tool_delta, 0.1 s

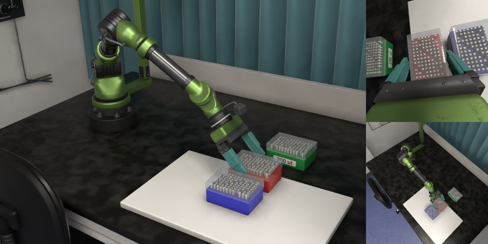R 151 656 1118, 55 75 -37, -56 0 -83, 94. Camera 729, -2 43 90, 100 4 0

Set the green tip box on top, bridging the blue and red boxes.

R507492457500500500500
